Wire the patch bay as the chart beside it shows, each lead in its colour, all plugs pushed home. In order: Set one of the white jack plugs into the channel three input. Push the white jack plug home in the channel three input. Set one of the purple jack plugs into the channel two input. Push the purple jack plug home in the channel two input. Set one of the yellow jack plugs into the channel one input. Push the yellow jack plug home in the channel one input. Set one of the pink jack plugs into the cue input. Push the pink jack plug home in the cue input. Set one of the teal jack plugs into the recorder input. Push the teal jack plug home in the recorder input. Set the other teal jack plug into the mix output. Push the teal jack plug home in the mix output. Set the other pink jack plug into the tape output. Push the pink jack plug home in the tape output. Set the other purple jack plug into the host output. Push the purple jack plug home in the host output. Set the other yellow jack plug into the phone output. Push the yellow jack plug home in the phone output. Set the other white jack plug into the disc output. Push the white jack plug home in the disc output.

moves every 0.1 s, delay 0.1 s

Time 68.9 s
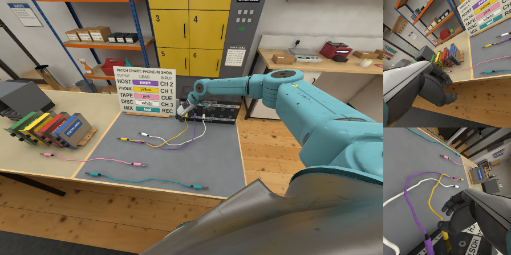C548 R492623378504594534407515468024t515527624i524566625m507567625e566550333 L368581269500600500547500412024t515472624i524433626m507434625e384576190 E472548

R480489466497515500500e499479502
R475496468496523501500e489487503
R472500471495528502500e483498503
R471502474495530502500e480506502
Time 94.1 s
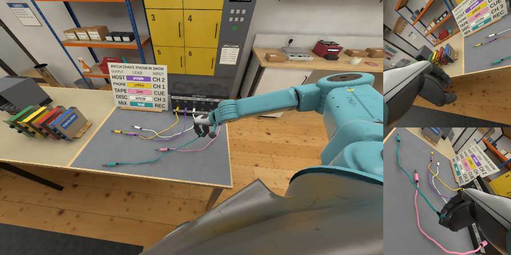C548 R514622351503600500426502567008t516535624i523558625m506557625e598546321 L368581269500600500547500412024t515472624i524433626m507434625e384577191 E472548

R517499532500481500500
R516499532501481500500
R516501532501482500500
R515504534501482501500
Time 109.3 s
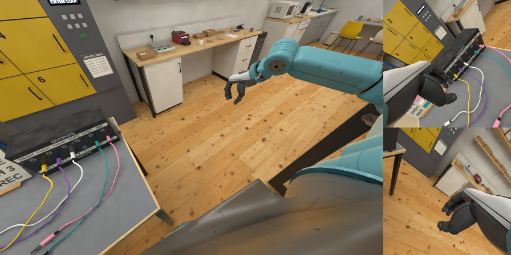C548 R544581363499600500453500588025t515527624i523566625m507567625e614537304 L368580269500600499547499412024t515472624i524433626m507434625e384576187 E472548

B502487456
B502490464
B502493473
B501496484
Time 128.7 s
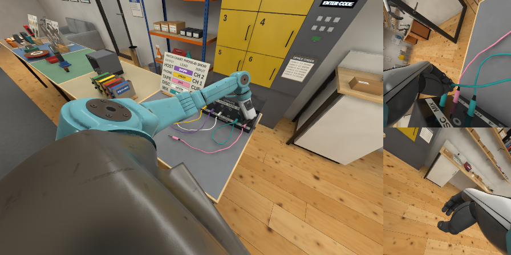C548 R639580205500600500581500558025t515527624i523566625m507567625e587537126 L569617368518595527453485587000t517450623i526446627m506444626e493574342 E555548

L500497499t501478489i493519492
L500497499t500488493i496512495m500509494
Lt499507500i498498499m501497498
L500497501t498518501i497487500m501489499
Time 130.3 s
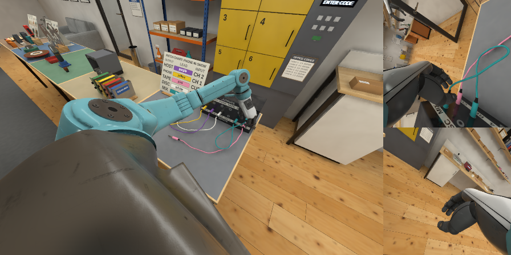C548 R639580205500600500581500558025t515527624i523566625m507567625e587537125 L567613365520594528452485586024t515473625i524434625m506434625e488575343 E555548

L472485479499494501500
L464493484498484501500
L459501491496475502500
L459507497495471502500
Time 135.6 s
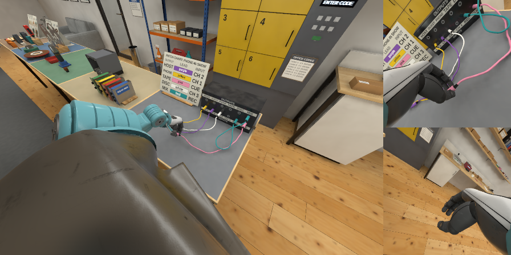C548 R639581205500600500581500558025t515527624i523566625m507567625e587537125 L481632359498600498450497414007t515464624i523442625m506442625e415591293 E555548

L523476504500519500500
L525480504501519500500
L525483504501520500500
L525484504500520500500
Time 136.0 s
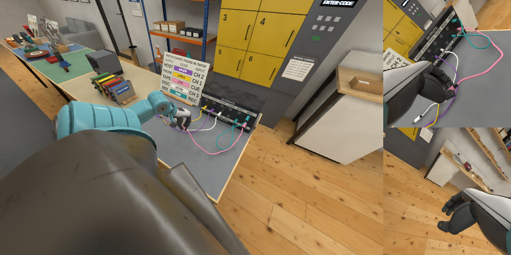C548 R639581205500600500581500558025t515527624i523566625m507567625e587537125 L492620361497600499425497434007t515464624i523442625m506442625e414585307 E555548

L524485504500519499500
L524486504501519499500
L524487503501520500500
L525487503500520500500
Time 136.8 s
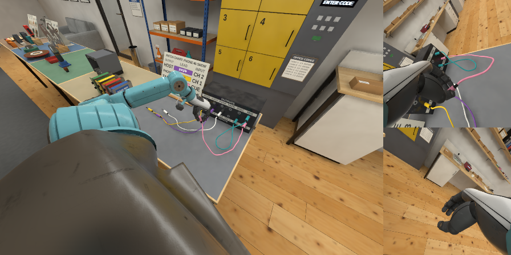C548 R639581205500600500581500558025t515527624i523566625m507567625e587537125 L514609364497600502401498487007t515464624i523442625m506442625e424570333 E555548

L527495504501520499500
L528497505500520499500
L529499506500519499500
L531500505500519499500
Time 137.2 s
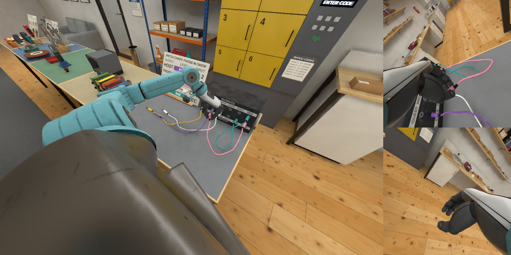C548 R639581205500600500581500558025t515527624i523566625m507567625e587537125 L525608366499600503401498516007t515464624i523442625m506442625e436567342 E555548

L531502507501519499500
L531505510501519499500
L529510514501519499500
L526514517501518499500
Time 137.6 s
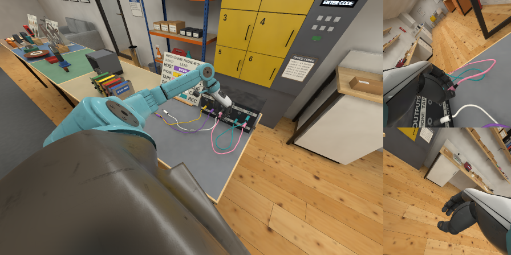C548 R639581205500600500581500558025t515527624i523566625m507567625e587537125 L539609370501600504410499543007t515464624i523442625m506442625e455573346 E555548

L520514516501512499500
L513512514500506500500
L506508508500503500500
hold
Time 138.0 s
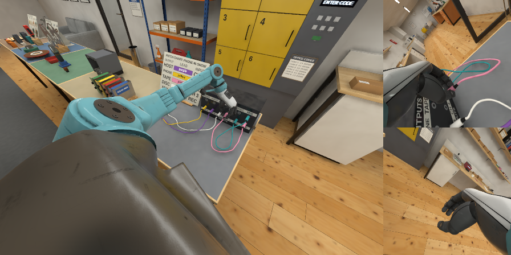C548 R639581205500600500581500558025t515527624i523566625m507567625e587537125 L546615376502600503418500557007t515464624i523442625m506442625e473573347 E555548

hold
L499500500501499500500
hold
hold
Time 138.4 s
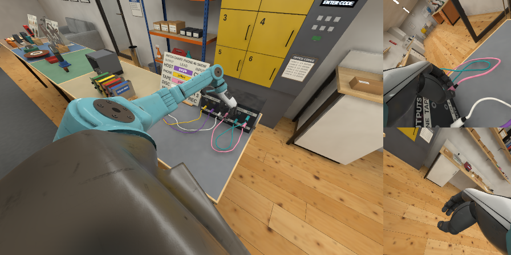C548 R639581205500600500581500558025t515527624i523566625m507567625e587537125 L546615377503600504418500558007t515464624i523442625m506442625e474573347 E555548

L500500501
L501499503498501501500
L503498504497502502500
L504499504498502502500
L504500504499501501500
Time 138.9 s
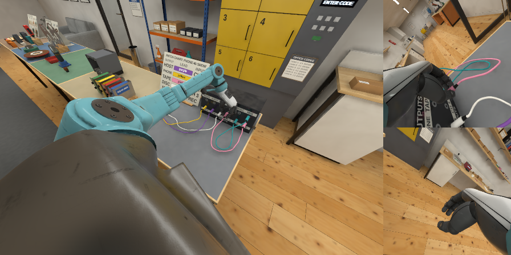C548 R639581205500600500581500558025t515527624i523566625m507567625e587537125 L547615378501600501419500558007t515464624i523442625m506442625e477572347 E555548

L503500505
L503500505
L503499504
L503499504
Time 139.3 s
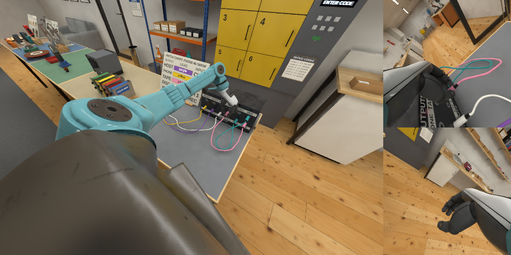C548 R639581205500600500581500558025t515527624i523566625m507567625e587537125 L548615380501600500419500559007t515464624i523442625m506442625e481570347 E555548

hold
hold
hold
L501499501
L502499503
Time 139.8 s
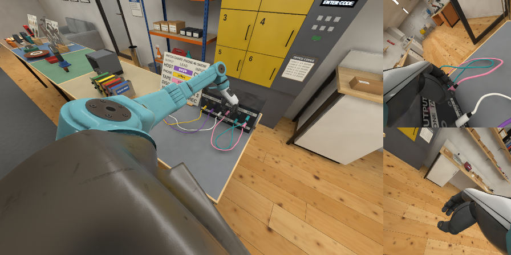C548 R639581205500600500581500558025t515527624i523566625m507567625e587537125 L549615381501600501419500559007t515464624i523442625m506442625e482569347 E555548

L503499504
L504499505
L505500507
L505500508
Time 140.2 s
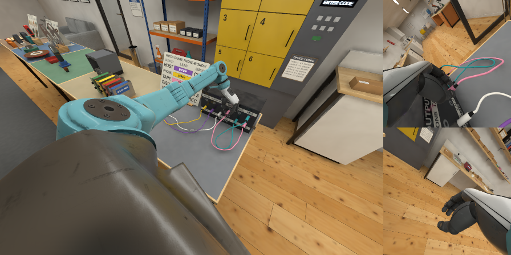C548 R639581205500600500581500558025t515527624i523566625m507567625e587537125 L550615382500600500419500559007t516464624i523442625m506442625e485568347 E555548

L503500505
hold
L501500503
hold
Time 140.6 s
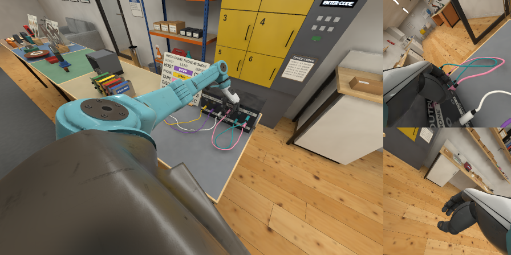C548 R639581205500600500581500558025t515527624i523566625m507567625e587537125 L551615383500600500420500559007t516464624i523442625m506442625e488566348 E555548

Lt501476490i498513495m499512495
hold
Lt500481493i498510496m499509496
L500500501t500494498i499503499m500503499
L499500500t500501500i499500500m500500499
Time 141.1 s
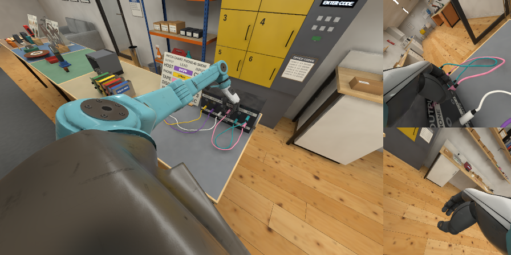C548 R639581205500600500581500558025t515527624i523566625m507567625e587537125 L551615383500600500420500559008t516464624i524441625m506442625e488566348 E555548

Li500499500m500499500
Lt500501500i500498500m500498500
Lt500501500i500498500m500498500
Lt500504500i500495500m500496500
Lt499504500i500496500
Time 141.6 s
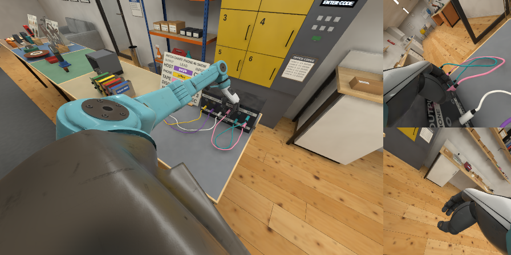C548 R639581205500600500581500558025t515527624i523566625m507567625e587537125 L550615383501600501419500559013t516467624i524439626m507439626e487566347 E555548

Li500498500
hold
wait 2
L500500499501501500500
L497501496504506498500
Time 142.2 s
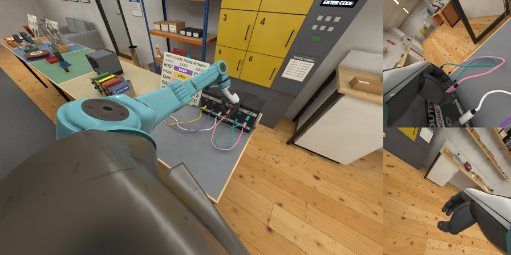C548 R639581205500600500581500558025t515527624i523566625m507567625e587537125 L550615383501600501419500559020t515471624i524436626m507436626e487566347 E555548

L494502494508512497500
L492503493510514496500
L492503493511515496500
L493503492511515496500
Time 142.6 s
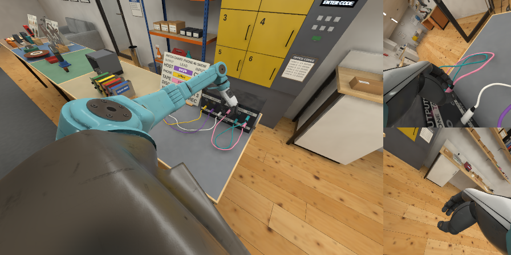C548 R639581205500600500581500558025t515527624i523566625m507567625e587537125 L548615381506599512430495572020t515471624i524436626m507436626e481570347 E555548

L493503492510515495500t500497500i500503500m500503500
L492503493510515495500t500494499i500503499m500503499
L493502494509514496500t500498500i500502500m500502500
L496502496506509498500i500501500
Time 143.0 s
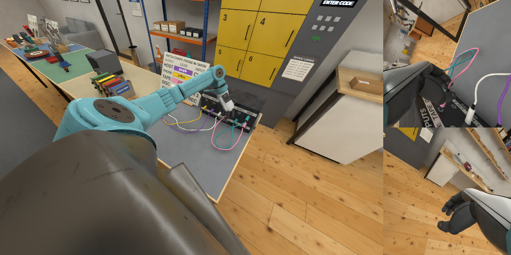C548 R639581205500600500581500558025t515527624i523566625m507567625e587537125 L546616378517595526447487584014t515467624i524438625m507438625e473573347 E555548

hold
hold
Lt500498500i500503500m500503500
Lt500495500i500506500m500506500
hold
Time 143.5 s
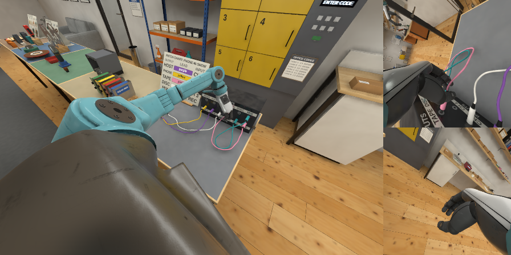C548 R639581205500600500581500558025t515527624i523566625m507567625e587537125 L545617378520594528452484586014t515468624i524439626m507439626e470574347 E555548

Lt500495500i500507500m500506500
Lt500495500i500507499m500506499
Lt500495500i500508499m500501499
Lt500495500i499509498
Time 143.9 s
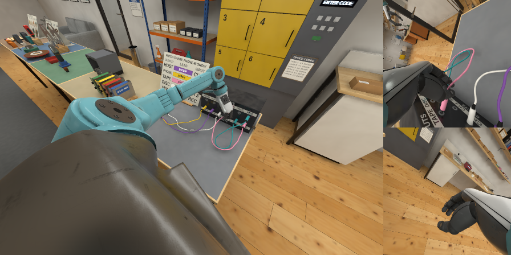C548 R639581205500600500581500558025t515527624i523566625m507567625e587537125 L545617378520594528452485586002t516462625i525444627m507445626e470574347 E555548

L501500504t500494500i499505499
L502500506i498502499
L504500507t500495498i498506498m500503499
L505500508t501485493i496512495m499509496
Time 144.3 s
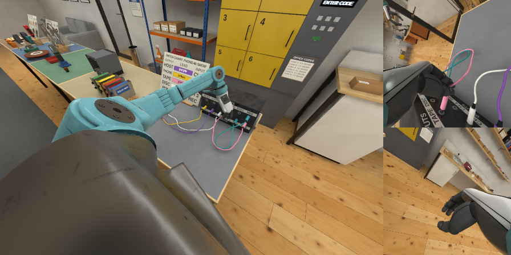C548 R639580205500600500581500558025t515527624i523566625m507567625e587537125 L545617378519594528452485586000t516457625i525446627m507443626e471573347 E555548

L506499509t501477488i495518493m498514493
L506499509t501475487i494519493m498515493
L507499510
L508499511i493517493
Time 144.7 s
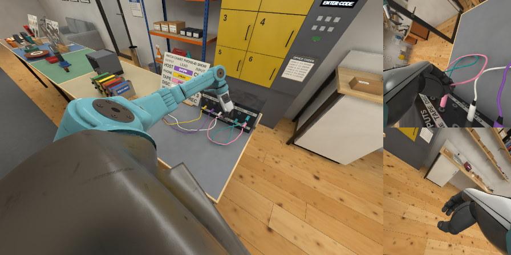C548 R639580205500600500581500558025t515527624i523566625m507567625e587537126 L547617380519594527452485587000t518452623i526447626m505445625e474573347 E555548

L507498511
L506498509
L506498509
L506498510
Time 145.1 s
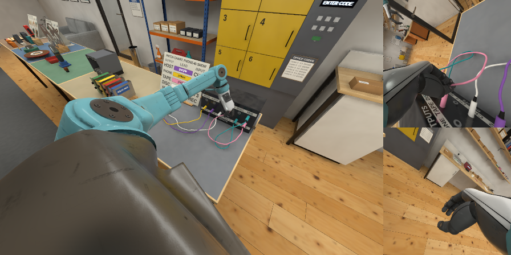C548 R639580205500600500581500558025t515527624i523566625m507567625e587537126 L548617382519595527453485587000t518452623i527448626m504445626e478572347 E555548

L506498510
Lm501514492
hold
hold
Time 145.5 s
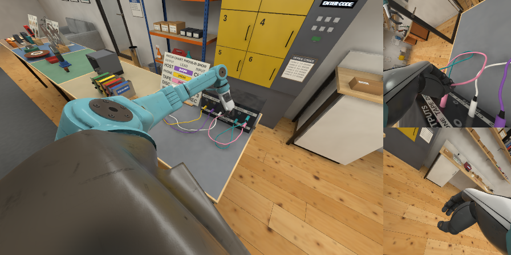C548 R639580205500600501581500558025t515527624i523566625m507567625e587537126 L548617382519595526453485587000t518452623i527448626m504445626e479571348 E555548

hold
hold
L502498504
L499498500
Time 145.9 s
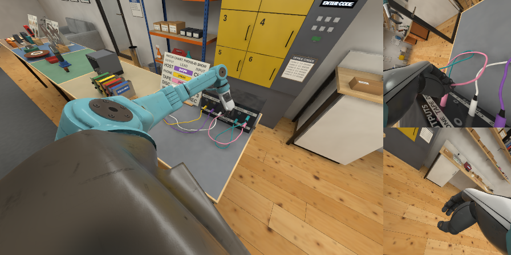C548 R639580205500600500581500558025t515527624i523566625m507567625e587537126 L548617383519594527453485587000t519451622i527447626m509445625e479571348 E555548

L499498499t499488494i494511496m497508495
Lt497506500i497499499m499498499
Lt497519502i498489500m499489500
Lt498522502i500488499m500488500
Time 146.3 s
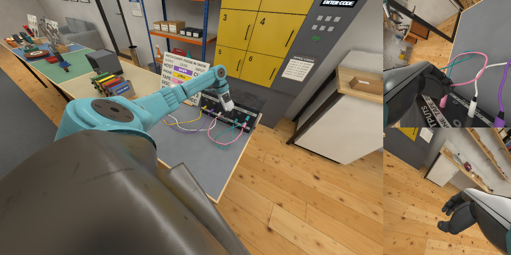C548 R639580205500600500581500558025t515527624i523566625m507567625e587537125 L547617381519594528452484586000t517454622i524446626m507444625e476572347 E555548

Lt499519501i499485498m500488500
Lt500508500i499492498m499495500
Lt500501500i499497500m499499500
Li500502500m499502500
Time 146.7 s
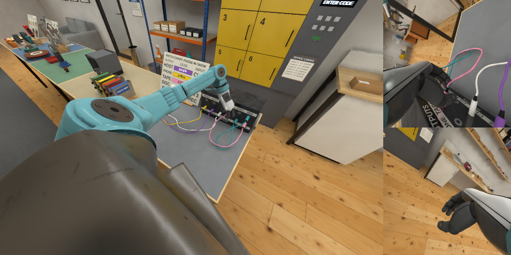C548 R639581205500600500581500558025t515527624i523566625m507567625e587537125 L548617382520594528452484586027t515474624i524431624m507432625e476572347 E555548

L500500500i500502501
L500499500
L498496498
L496491495
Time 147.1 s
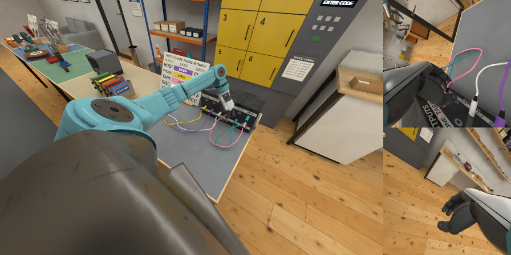C548 R639581205500600500581500558025t515527624i523566625m507567625e587537125 L548616382520594528452484586024t515473624i524433625m506434625e476572347 E555548

L494486491
L491482488
L487484483
L484489478
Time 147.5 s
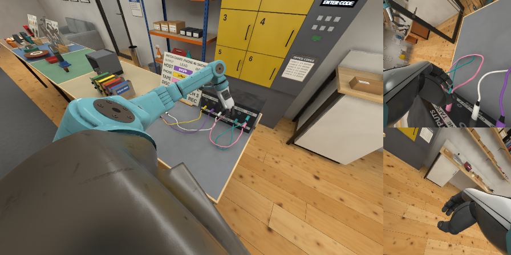C548 R639581205500600500581500558025t515527624i523566625m507567625e587537125 L545611378520594528452484586024t515473624i524433626m506434625e471572348 E555548

L483491475
L482491475
L484491477
L486493481
